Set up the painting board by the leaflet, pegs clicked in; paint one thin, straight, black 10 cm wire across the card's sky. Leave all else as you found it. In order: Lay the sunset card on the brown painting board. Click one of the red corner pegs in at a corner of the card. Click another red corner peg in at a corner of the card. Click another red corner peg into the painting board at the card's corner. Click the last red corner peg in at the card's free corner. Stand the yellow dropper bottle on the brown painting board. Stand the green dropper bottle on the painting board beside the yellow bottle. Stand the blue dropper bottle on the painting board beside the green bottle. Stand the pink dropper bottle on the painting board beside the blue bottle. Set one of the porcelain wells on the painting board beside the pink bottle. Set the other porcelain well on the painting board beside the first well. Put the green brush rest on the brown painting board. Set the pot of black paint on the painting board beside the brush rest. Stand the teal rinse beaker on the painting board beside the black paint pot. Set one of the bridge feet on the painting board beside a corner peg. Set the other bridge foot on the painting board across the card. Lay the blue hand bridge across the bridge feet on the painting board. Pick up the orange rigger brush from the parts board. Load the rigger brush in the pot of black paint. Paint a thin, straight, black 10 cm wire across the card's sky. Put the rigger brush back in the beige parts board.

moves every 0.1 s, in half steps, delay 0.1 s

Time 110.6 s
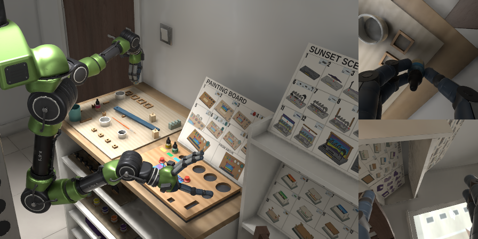C531 R520729549596476488476403503126t500425646i512574647m488574647e384763566 L452759789499600495532505595016t500516646i512482647m488483647e391719710

L542418381t500489495
L547436368499498501500t500489496
L548452361
L551466359499500501500
L551476356499502501500
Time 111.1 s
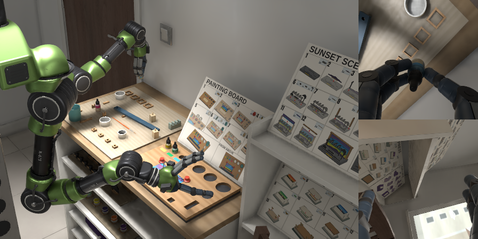C531 R520730549596476488476403503126t500425646i512574647m488574647e384763566 L460745766499600495530505595016t500516645i512483647m488484646e397725699

L553484355
L553490355499504501500
L553494355
L551496356500504500500
L551498356500506500500
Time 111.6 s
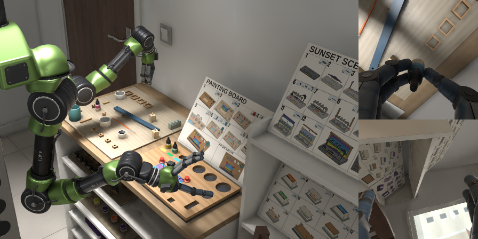C531 R520730549596476488476403503126t500425646i512574647m488574647e384763566 L471742737498600495532505595016t500516645i512483647m488484646e402730685

L551498356500506500500
L550500354499506501500
L551498356499506501500
L550498357499506501500
L550498357499506499500
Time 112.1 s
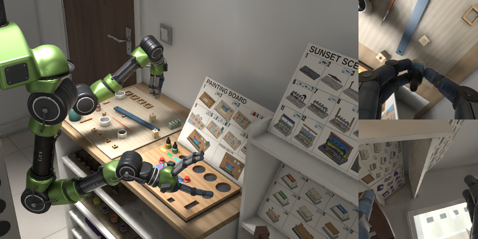C531 R520730549596476488476403503126t500425646i512574647m488574647e384763566 L482742709498600496535505593016t500516645i512483647m488484646e407731671

L550500357499506499500
L550502357499506499500
L550504357500506500500
L550510357500506500500
L550518357
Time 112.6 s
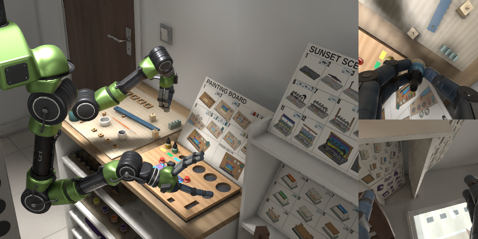C531 R520730549596476488476403503126t500425646i512574647m488574647e384763566 L492743680498600496539505592016t500516645i512483647m488484646e412728656

L550528360499504499500
L547542366
L545558373
L537578388499498499500
L531598410499494499500
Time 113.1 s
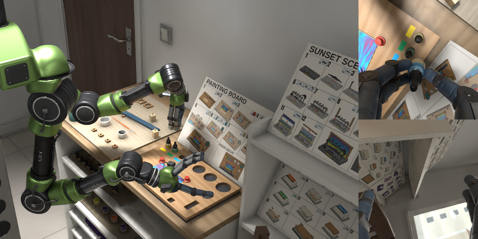C531 R520730549596476488476403503126t500425646i512574647m488574647e384763566 L502751653498600495541505591016t500516645i512483647m488484646e415724644

L519602438500492500500
L508592465500492500500
L502564484
hold
L497514500
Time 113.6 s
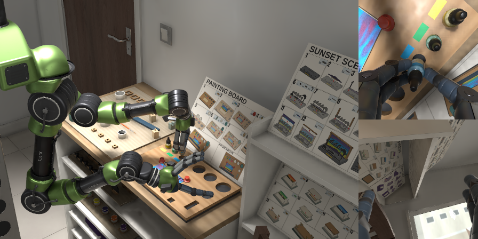C531 R520730549596476488476403503126t500425646i512574647m488574647e384763566 L506768643497600495537505593016t500516645i512483647m488484646e415723640

hold
hold
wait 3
L496498501
L494498503
hold
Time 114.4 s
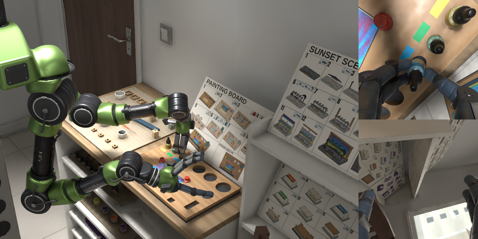C531 R520730549596476488476403503126t500425646i512574647m488574647e384763566 L506769643498600495537505593016t500516645i512483647m488484646e415724640

hold
hold
hold
L500500503499500501500
L501502504498500504500
L501504504
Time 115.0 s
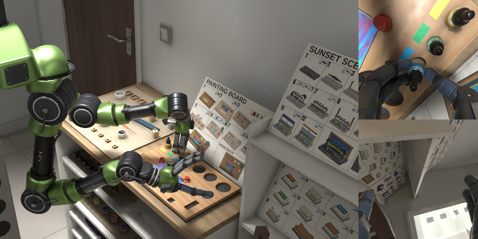C531 R520730549596476488476403503126t500425646i512574647m488574647e384763566 L506769644497600495537506593016t500516645i512483647m488484646e415723640

L500506503t500490497i500510497m500509497
L499506501
L497506500
L497506500
L497508500
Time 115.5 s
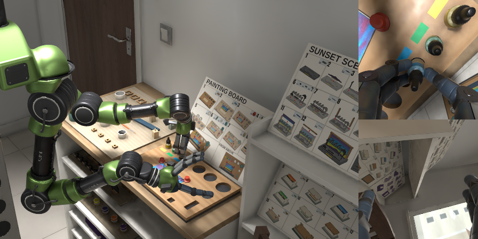C531 R520730549596476488476403503126t500425646i512574647m488574647e384763566 L506771644496600495537507593016t500516646i512483647m488484646e416722640

L497510500
L497512500
L497512500
L497512500
hold
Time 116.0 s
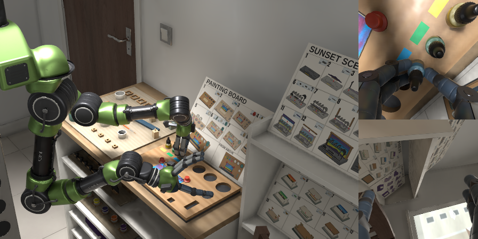C531 R520730549596476488476403503126t500425646i512574647m488574647e384763566 L506774644496600495537507593016t500516646i512483647m488484646e416723640

hold
hold
Lt500492497i500508498m500506498
Lt500497499i500503499m500502499
Lt500501500i500499500m500499500
Lt500502500i500498500m500498500
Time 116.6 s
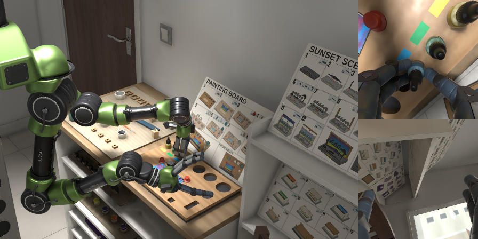C531 R520730549596476488476403503126t500425646i512574647m488574647e384763566 L506774644496600495537507593018t500517646i512481647m488483646e416723640

Lt500504500i500497500m500497500
Lt500505500i500496500m500496500
L496500501t500511500i500492500m500491500
Lt500512500i500495500m500493500
Lt500511500
hold
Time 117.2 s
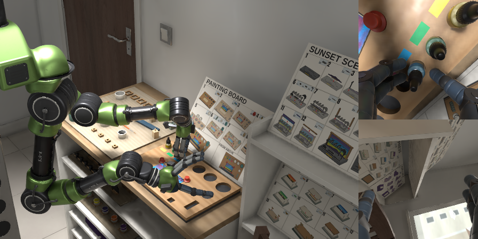C531 R520730549596476488476403503126t500425646i512574647m488574647e384763566 L506774644496600495537506593037t500528645i512474647m488474646e416723640

L499496501t500505500
L499476501t500503500
L494450503500502500500t500501500
L484414509500506500500t500497500
L468390519500512500500t500496500
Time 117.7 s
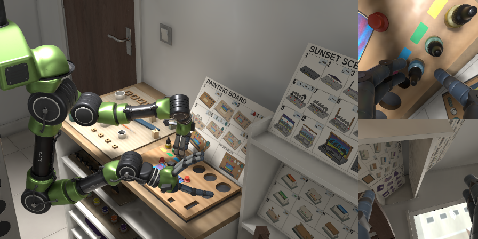C531 R520730549596476488476403503126t500425646i512574647m488574647e384763566 L506768644496600495538506592040t500531645i512474647m488474646e416723640

L442386535500514500500t500496500
L419398551499514499500
L400418566499510499500
L387438576500508497500
L381454584500506497500
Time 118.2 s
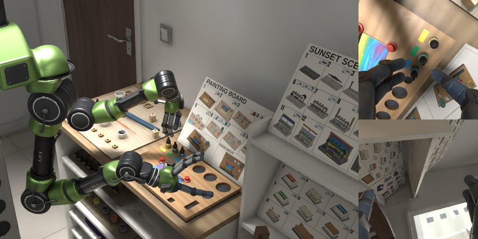C531 R520730549596476488476403503126t500425646i512574647m488574647e384763566 L491749654497600495545506589037t500528645i512474647m488474646e408733645

L378468587502504496500
L378478592502502493500
L380488594503500492500
L381494598505498490500
L382498600505496490500
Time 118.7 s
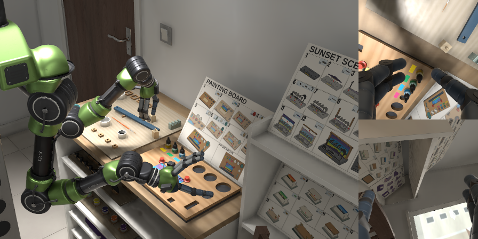C531 R520730549596476488476403503126t500425646i512574647m488574647e384763566 L468745672503600496547502588037t500528645i512474647m488474646e394746654

L385498603506494492500
L388498605504492493500
L392500607504490496500
L393500608504490499500
L397500610504488502500
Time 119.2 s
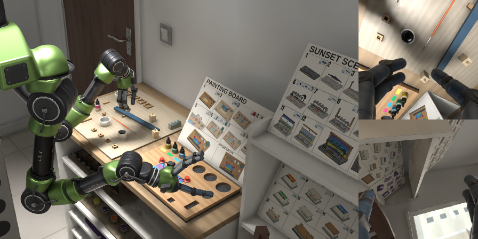C531 R520730549596476488476403503126t500425646i512574647m488574647e384763566 L447745693508600499542498591037t500528645i512474647m488474646e380754662

L400498613503486503500
L403500616501486504500
L404500617500484506500
L409504619498484507500
L410508620497484508500
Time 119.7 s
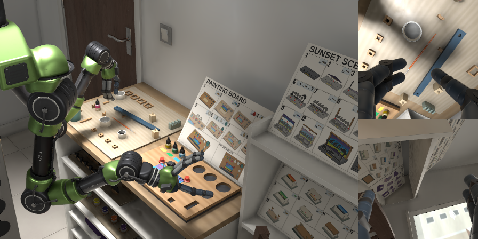C531 R520730549596476488476403503126t500425646i512574647m488574647e384763566 L428745716506600500533498594037t500528645i512474647m488474646e372756671

L414518622495486510500
L420530619493488510500
L429550608494492508500
L439568593496494507500
L458572564498498504500
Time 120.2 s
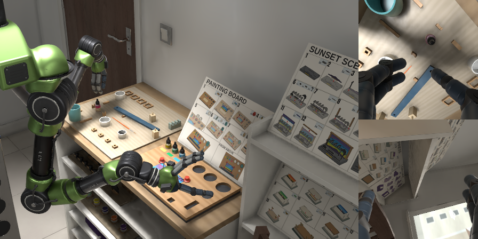C531 R520729549596476488476403503126t500425646i512574647m488574647e384763566 L413752739500600495526505597037t500528645i512474647m488474646e366756680

L475566537499502501500
L490544515500504500500
hold
L497508500
hold
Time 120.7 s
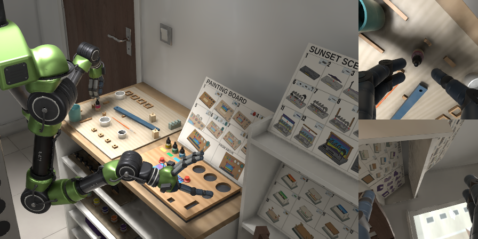C531 R520729549596476488476403503126t500425646i512574647m488574647e384763566 L410761744499600495527506596036t500528645i512474647m488474646e362758678

hold
L499498499
hold
hold
L500498497
L502498496
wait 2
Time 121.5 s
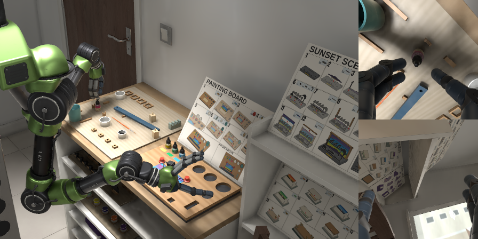C531 R520729549596476488476403503126t500425646i512574647m488574647e384763566 L410761743499600495527505596036t500528645i512474647m488474646e362758678

hold
hold
L494520497
L492542497
L490564495
L493570498t500497500i500505499m500504500
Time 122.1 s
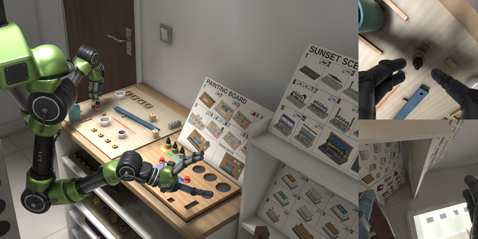C531 R520730549596476488476403503126t500425646i512574647m488574647e384763566 L409766743499600495527505596036t500528645i512474647m488474646e360759675

L496560498t500496500i500506499m500505500
L499544499
L499524499t500496500i500505500m500505500
Lt500496500i500504500m500505500
L499504499t500496500i500504500
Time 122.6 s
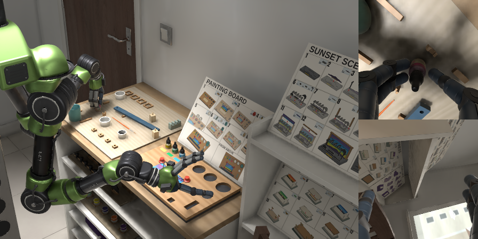C531 R520730549596476488476403503126t500425646i512574647m488574647e384763566 L409775743499600495527505596024t500522645i512481646m488480646e356761672

Lt500496500i500504500m500505500
Lt500496500i500504500m500505500
Lt500501500i500504500m500505500
Lt500498499i500501499m500501499
Lt500494498i500504498m500504498
Lt500489496i500506497m500506497
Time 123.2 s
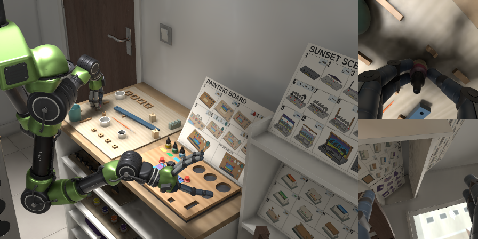C531 R520730549596476488476403503126t500425646i512574647m488574647e384763566 L409775743499600495527505596018t500520645i512485646m488484646e356761672

L499498499
L500484497i500507498m500507498
L500462497500496500500
L508434485501494501500
L518412464500492500500
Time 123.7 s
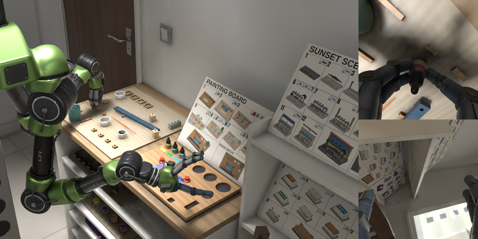C531 R520729549596476488476403503126t500425646i512574647m488574647e384763566 L409771743499600495526505597016t500518644i512485646m488484646e358760673

L535406437
L552414413500500500500
L566434395500504500500
L574454383500508500500
L582470379500510500500
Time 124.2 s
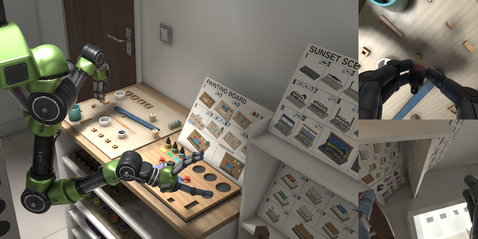C531 R520730549596476488476403503126t500425646i512574647m488574647e384763566 L419755727499600496525504597016t500518644i512485646m488484646e366758673

L584482380501510499500
L587490380500512497500
L590494383500512497500
L593498385499510496500
L596498388500510497500
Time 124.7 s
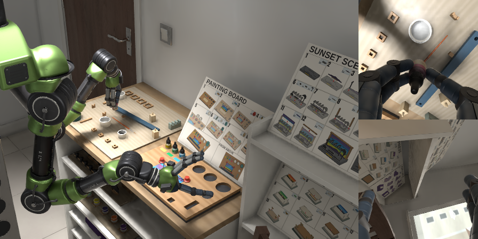C531 R520730549596476488476403503126t500425646i512574647m488574647e384763566 L437753703500600497533503594016t500518644i512485646m488484646e374757665

L598498388
L601498391499508499500
L604498394
L607500397497504500500
L608498399497502503500
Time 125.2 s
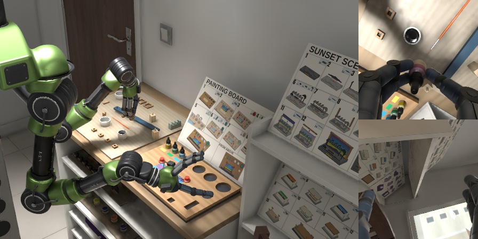C531 R520730549596476488476403503126t500425646i512574647m488574647e384763566 L458753682500600496537503593016t500518644i512485646m488484646e385752657

L611498402497500503500
L612498406499498501500
L613498407500496500500
L612500412500494500500
L610502416499492499500t500492498m500508497
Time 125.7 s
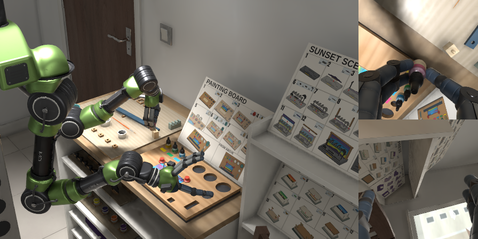C531 R520730549596476488476403503126t500425646i512574647m488574647e384763566 L480753663498600496535505593016t500518644i512485646m488484646e401741649

L598506430499492499500
L580510444
L554510463500496497500
hold
hold
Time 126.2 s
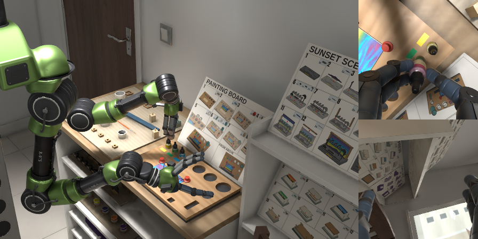C531 R520730549596476488476403503126t500425646i512574647m488574647e384763566 L496755652498600496532505595016t500518645i512485646m488485646e411730644

hold
hold
L497498500
hold
hold
L496498501
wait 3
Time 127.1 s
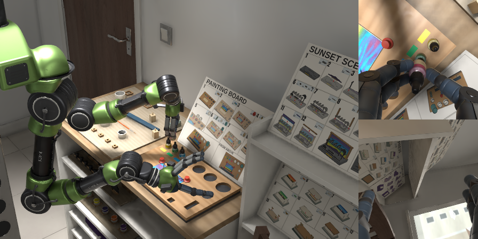C531 R520730549596476488476403503126t500425646i512574647m488574647e384763566 L496755652499600495532505595016t500518645i512485646m488485646e411730644

hold
B500496500
B500484500
B499470500
B499461500
B499462500
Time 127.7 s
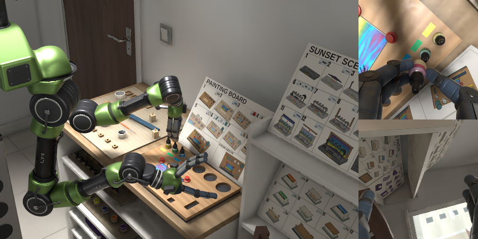C531 R526729542596476488476403503126t500425646i512574647m488574647e390763558 L501755645499600495532505595016t500518645i512485646m488485646e417730636

B500473500
L494498505
hold
hold
hold
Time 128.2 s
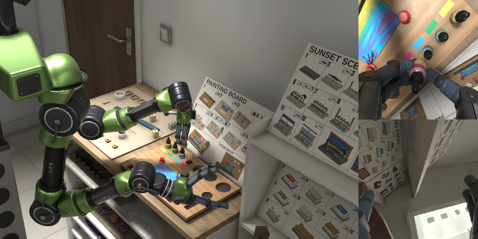C531 R529729537596475489476403503126t500425646i512574647m488574647e394763553 L505755640499600495531505595016t500518645i512485646m488485646e421731631

hold
hold
hold
hold
hold
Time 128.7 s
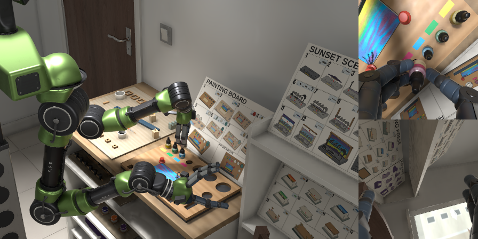C531 R530730535596476488476403503126t500425646i512574647m488574647e395763553 L506755639499600496532505595016t500518645i512485646m488485646e421730631

hold
hold
hold
hold
L512500492
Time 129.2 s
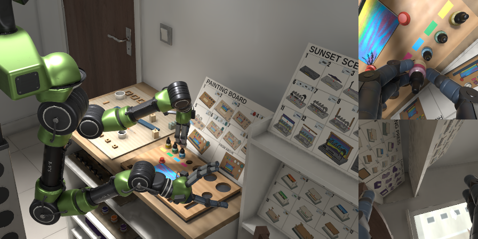C531 R530730536596476488476403503126t500425646i512574647m488574647e395763553 L506755639499600495532505595016t500518645i512485646m488485646e421730631

L526504484500498500500
L535522478500494500500
L532538478500492500500
L522550485499492499500
L512546492499494499500
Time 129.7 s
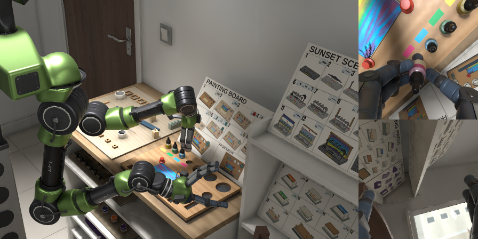C531 R530730536596476488476403503126t500425646i512574647m488574647e395763553 L512760635498600495528505596016t500518645i512485646m488485646e424726629

L503532497
hold
hold
hold
hold
